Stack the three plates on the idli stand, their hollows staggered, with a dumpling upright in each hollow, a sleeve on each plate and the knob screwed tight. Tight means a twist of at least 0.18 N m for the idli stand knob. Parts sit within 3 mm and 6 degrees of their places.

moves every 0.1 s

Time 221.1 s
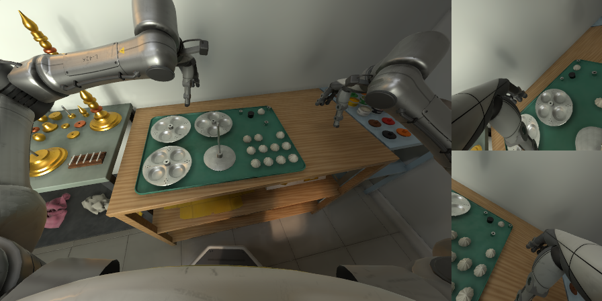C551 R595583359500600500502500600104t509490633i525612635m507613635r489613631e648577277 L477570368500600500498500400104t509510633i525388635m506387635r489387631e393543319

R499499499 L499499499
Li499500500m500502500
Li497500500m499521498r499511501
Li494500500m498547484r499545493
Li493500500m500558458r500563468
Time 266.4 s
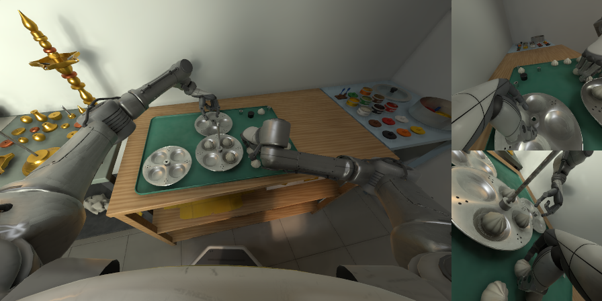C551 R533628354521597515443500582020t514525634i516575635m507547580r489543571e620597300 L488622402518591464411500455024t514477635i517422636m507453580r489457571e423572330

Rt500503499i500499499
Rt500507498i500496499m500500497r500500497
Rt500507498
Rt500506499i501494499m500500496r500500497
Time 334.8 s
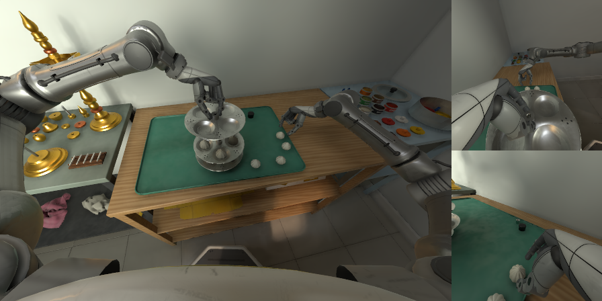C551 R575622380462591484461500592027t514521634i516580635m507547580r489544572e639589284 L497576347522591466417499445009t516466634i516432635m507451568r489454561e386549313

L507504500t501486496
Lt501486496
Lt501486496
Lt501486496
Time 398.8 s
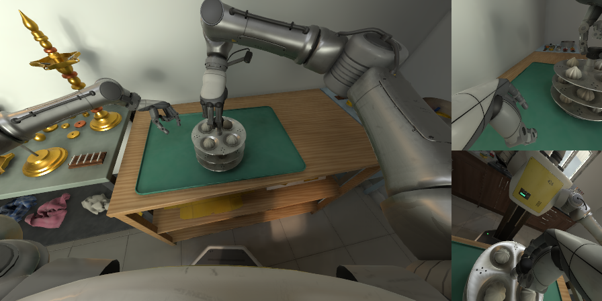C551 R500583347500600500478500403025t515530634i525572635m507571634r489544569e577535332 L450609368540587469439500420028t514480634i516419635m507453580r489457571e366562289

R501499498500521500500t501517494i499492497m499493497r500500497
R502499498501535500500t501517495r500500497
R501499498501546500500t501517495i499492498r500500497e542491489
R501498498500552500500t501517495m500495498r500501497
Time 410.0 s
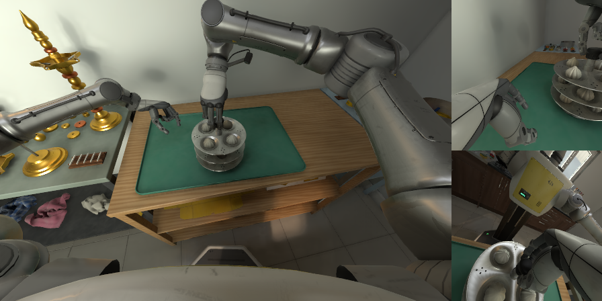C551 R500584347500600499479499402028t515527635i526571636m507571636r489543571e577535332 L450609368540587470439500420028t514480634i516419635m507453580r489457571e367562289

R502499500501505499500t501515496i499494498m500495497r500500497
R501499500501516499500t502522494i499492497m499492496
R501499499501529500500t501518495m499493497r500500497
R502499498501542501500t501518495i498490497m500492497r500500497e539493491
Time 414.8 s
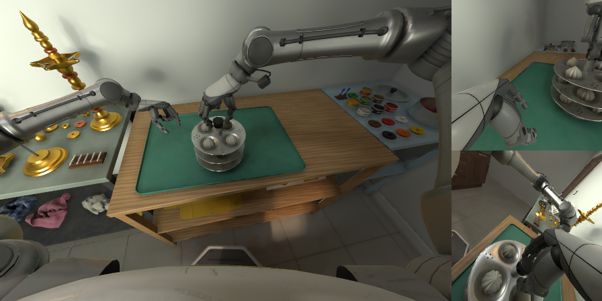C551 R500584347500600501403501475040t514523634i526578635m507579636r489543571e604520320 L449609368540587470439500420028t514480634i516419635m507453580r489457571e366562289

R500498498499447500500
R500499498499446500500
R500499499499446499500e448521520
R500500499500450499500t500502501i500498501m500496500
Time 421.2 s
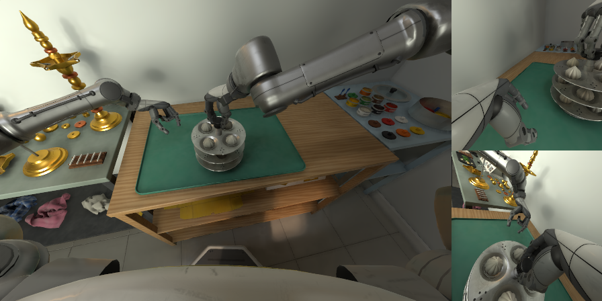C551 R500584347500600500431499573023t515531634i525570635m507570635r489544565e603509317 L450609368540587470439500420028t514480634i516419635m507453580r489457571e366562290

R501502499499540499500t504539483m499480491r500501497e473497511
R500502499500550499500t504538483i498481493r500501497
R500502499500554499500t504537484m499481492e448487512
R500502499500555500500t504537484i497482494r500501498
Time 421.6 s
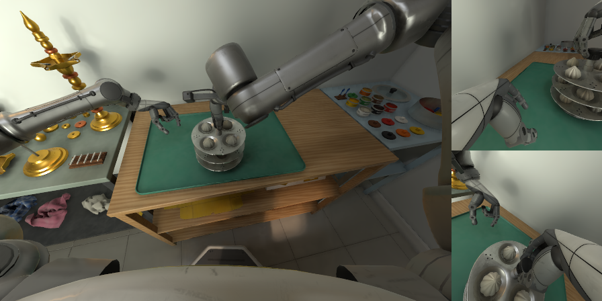C551 R500585347499600500494500600022t515531634i527569635m507570635r489545561e590506321 L450609368540587470439500420028t514480634i516419635m507453580r489457571e366562290

R500502499500555500500t504536484i496483494r500501499e441487506
R500502499500549499500t504536485m499482493
R500501499500540498500t503535485
R501501499500527499500t503535485
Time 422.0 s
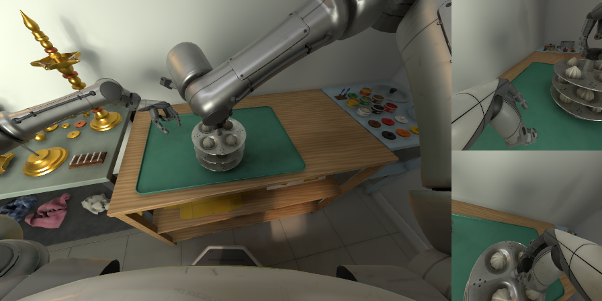C551 R500585347500600501554500584022t515531634i526569635m506570635r489546560e571502322 L450609368540586469439500420028t514480634i516419635m507453580r489457571e367562290

R502501499500513499500t503535485
Rt503535485i497484494
Rt503535485
Rt503533487i497485495m500483493
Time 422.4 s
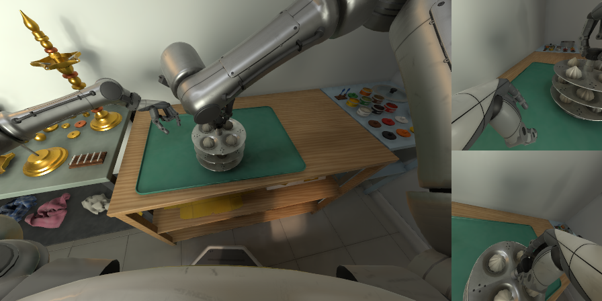C551 R500585347500600501559499581022t515531634i526569635m506570635r489546560e567501322 L450609368540587470439500420028t514480634i516419635m507453580r489457571e367562290

Rt501517495i499493498m500492497
Rt500500499i500500501m500499500
Rt500499500i500501500m500501500
hold
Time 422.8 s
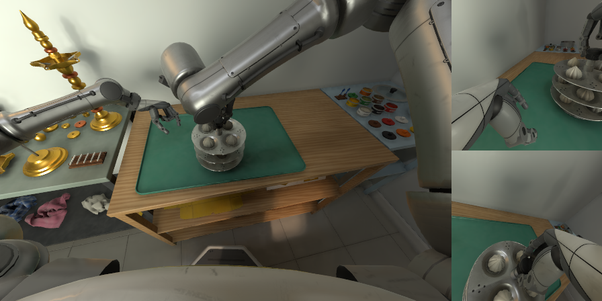C551 R500585347500600501559499581026t515528634i526570635m506571636r489546560e567501322 L450609368540587470439500420028t514480634i516419635m507453580r489457571e367562290

Rt500501500i500501499m500501500
Rt500500499i500502500m500502500
Rt499496500i500506500m500506500r500500501
R501499499t499492500i499509500m500508500r500498505
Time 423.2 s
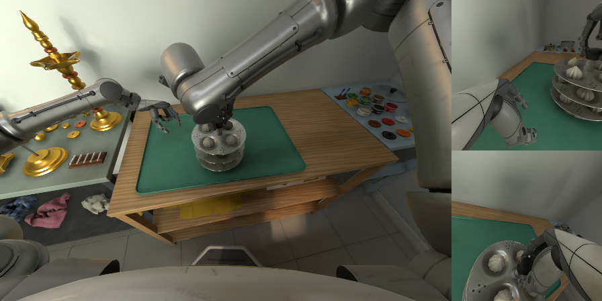C551 R500585347500600500559499580033t515526634i526574635m506575636r489546561e567501322 L450609368540587470439500420028t514480634i516419635m507453580r489457571e367562289

Rm501507500r500497507
Rt499496500r500498507
Rt500499500r500499506
hold
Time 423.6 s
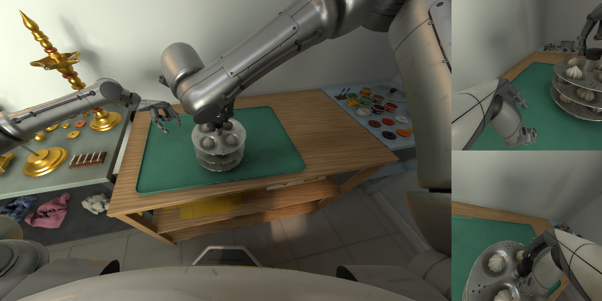C551 R500585347500600500559499580044t514521634i525580635m507580636r489543570e567501322 L450609368540587469439500420028t514480634i516419635m507453580r489457571e367562289

hold
R501498499
hold
hold
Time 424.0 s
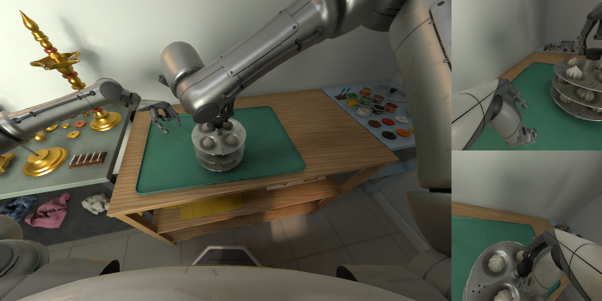C551 R500585347500600500559499580044t514521634i525580635m507580636r489543571e567501322 L450609368540587470439500420028t514480634i516419635m507453580r489457571e367562289

hold
R502493498 L506495499t500498500i500502500
R504486497 L512491499501501500500t500497500i500503500
R508476497 L522484498501505501500t501492499i501507499m500500497r500499497
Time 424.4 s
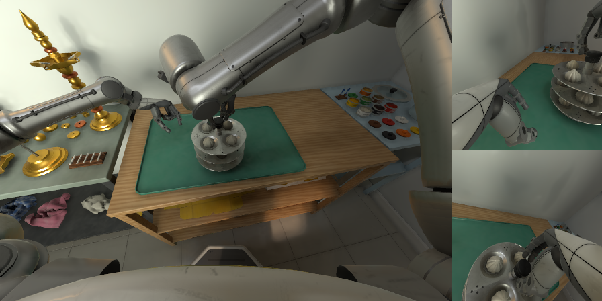C551 R501581346501600500559499580044t514521634i525580635m507580636r489543571e568500321 L453607368539587470439500421025t514478634i516421635m507453580r489457571e367561290

R514470499t500499500i500501500m500501499 L531478497501509501500t500498500i500502500m499500500r500499500
R527470505e528484488 L540472497501512502500t500497500i500504500m499500500
R540475511m500501500 L546471496502515502500t499502501i499498501m500500502r500500502
R548483515 L549471495502516502500
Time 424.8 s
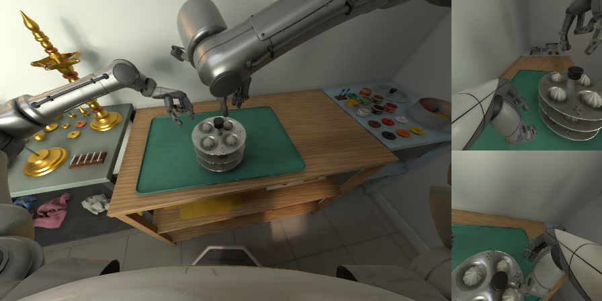C551 R512570350500600500559500581045t514520634i525581635m507582635r489543571e579494316 L469597367531588465425500434022t514475634i516423636m507453580r489456571e375560301

R551491518 L550473495502516502500i500498500e532492535
R551499520 L550476494502516501500t500501500
R551504520 L551479492503517501500
R549507520 L551484491503516501500
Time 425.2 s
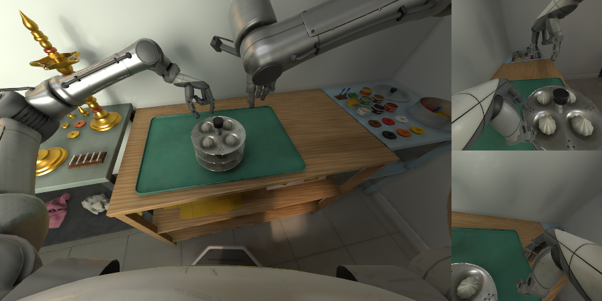C551 R533570358500600500559500580045t514520634i525581635m507582635r489543571e598496312 L488587364520590462412500453024t514477634i517422636m507453580r489456572e388557314

R546509519e535513491 L549489490502515501500
R539509516e528510491 L542496491502512501500
R531507512 L533500492502510500500
R521504507 L521503494501507500500
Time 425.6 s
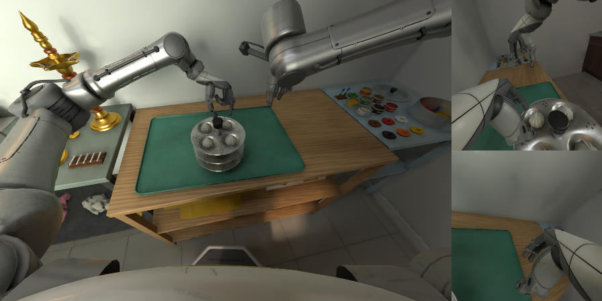C551 R548574365500600500559500581045t514520634i525581635m507582635r489543571e611501307 L504586361513591461405500469024t514477634i517422636m507453580r489456572e402557324

R512501504 L512503497
L504502498501501500500
R501499500
hold
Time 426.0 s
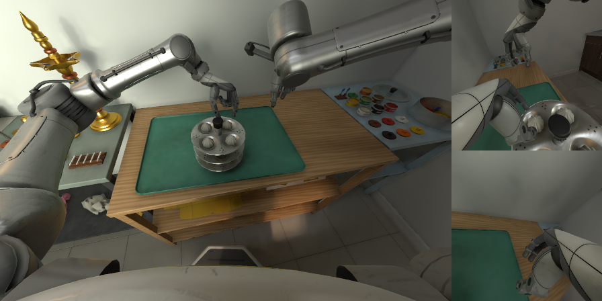C551 R550574366500600500559500580045t514520634i525581635m507582635r489543571e613502306 L506587361512592462404500471024t514477634i517422636m507453580r489456572e405558325

hold
hold
hold
R499499499
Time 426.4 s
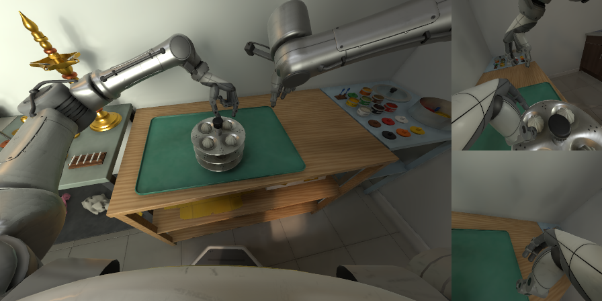C551 R550574366500600500559500580045t514520634i525581635m507582635r489543571e613502306 L506587361512592462404500471024t514477634i517422636m507453580r489456572e405558325

R498499499 L500499499
hold
hold
hold
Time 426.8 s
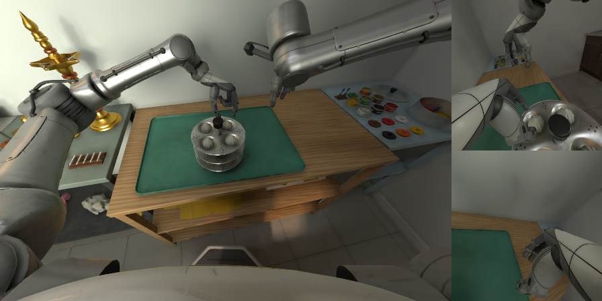C551 R549574366500600500559500580045t514520634i525581635m507582635r489543571e613502307 L506587361512592462404500471024t514477634i517422636m507453580r489456572e405558325

L501503497
L501507495
L501512494
L501513493
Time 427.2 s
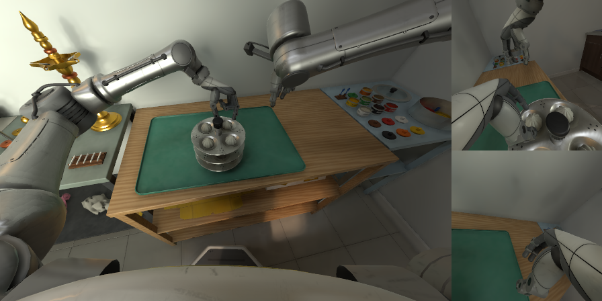C551 R549574366500600500559500580045t514520634i525581635m507582635r489543571e613502307 L506591359512592462404500471024t514477634i517422636m507453580r489456572e404560325

L502511494
L501507496t501497500i500502500
L501504497t501494500i500505500
L500502497i500505500
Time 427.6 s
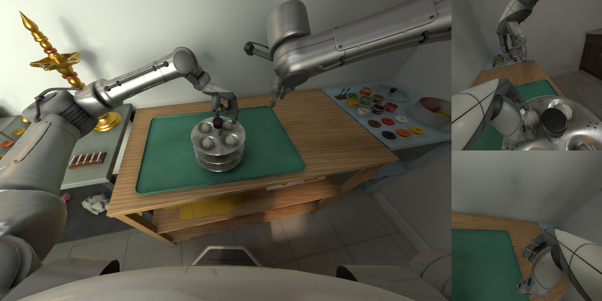C551 R549574366500600500559500580045t514520634i525581635m507582635r489543571e613502307 L507594358512592462404500471019t515473634i517424636m507453580r489456572e404562324

Lt501495500i500506500
Lt500497499i500504499
Lt501493498i501508498m500500497r500500497
Lt501493498
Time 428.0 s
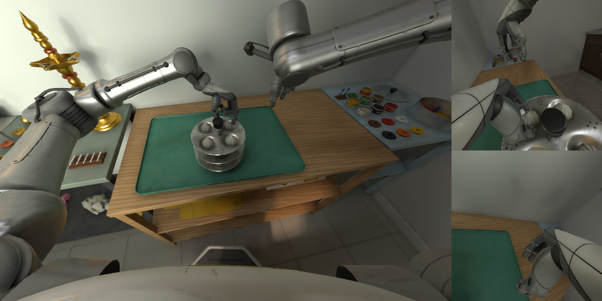C551 R549574366500600500559500580045t514520634i525581635m507582635r489543571e613502307 L507594358512592462404500471017t515472634i517426635m507453579r489456570e404562324

Lt501492498i501508498m500500496r500500497
Lt500492499m500500497r500500497
L500499499t500493499m500500497r500500497
L500498500t500493499m500500497r500500497
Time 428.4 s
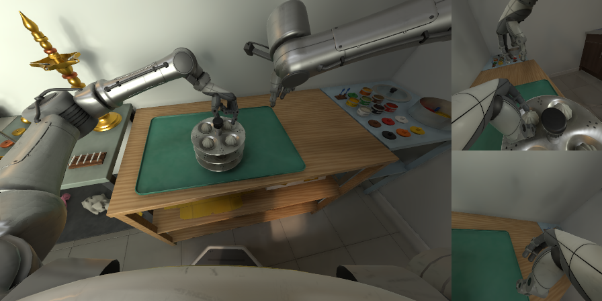C551 R549574366500600500559500580045t514520634i525581635m507582635r489543571e613502307 L507594358512592462404500471016t515471634i517427635m507453575r489456566e404562324

L500498501t500493499m500500497r500499497
L501498501t500493498m500500497r500499497
hold
L500499500t500495499i500505499m500500498
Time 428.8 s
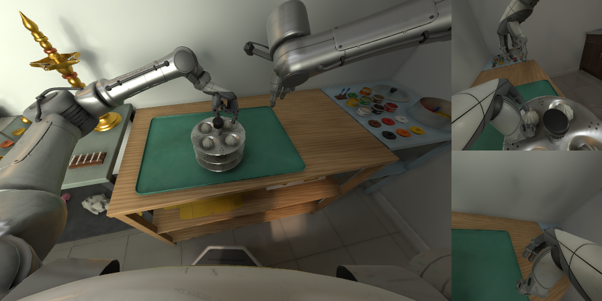C551 R549574366500600500559500580045t514520634i525581635m507582635r489543571e613502307 L507594359512592462404500471015t515471634i517427635m507452571r489455563e404562324

Lt500499500i500502500m500500501r500500501
L500500499t500501500i500499500
Lt500501500
Lt500501500i500499500
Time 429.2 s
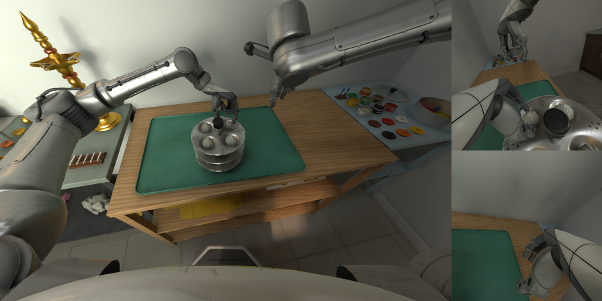C551 R549574366500600500559500580045t514520634i525581635m507582635r489543571e613502307 L507594359512592462404500471017t515472634i517426635m507452572r489455564e404562324

Lt500501500i500499500
Lt499503500i500498500
hold
Lt500501500
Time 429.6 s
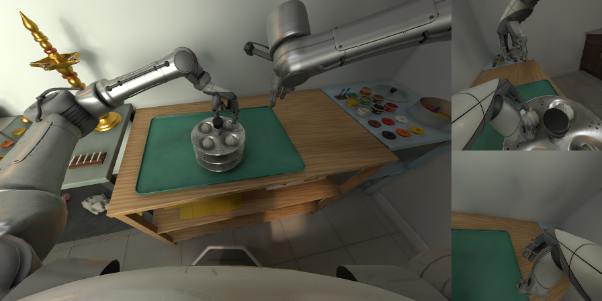C551 R549574366500600500559500580045t514520634i525581635m507582635r489543571e613502307 L507594359512592462404500471021t514475634i517424635m507452573r489455564e404562325

Lt500501500m500500503r500501503
Lt500501500m500501505r500501505
Lm500500506r500501505
Li500499500r500500504
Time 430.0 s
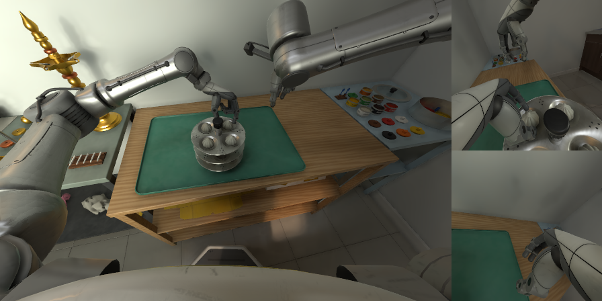C551 R549574366500600500559500580045t514520634i525581635m507582635r489543571e613502307 L507594359512592462404500471021t514476634i517423635m507453578r489456569e404562325

L499498499
L499494499m500500501
L499487499m500500501
L497476501
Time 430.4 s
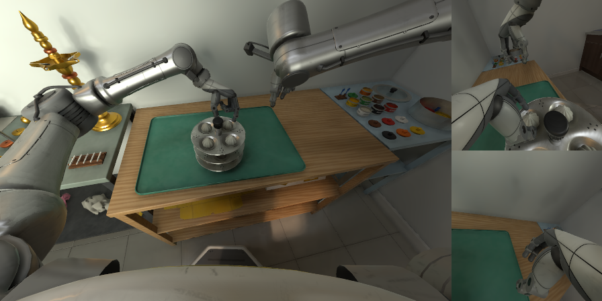C551 R549574366500600500559500580045t514520634i525581635m507582635r489543571e613502307 L507591359512592462404500471022t514476634i517423635m507453580r489456571e404561325

L492467503t500502500i500498500e500481502
L483459504t499506500i500494500r500501501e494475499
L475456504t499509500i500492500
L468458501
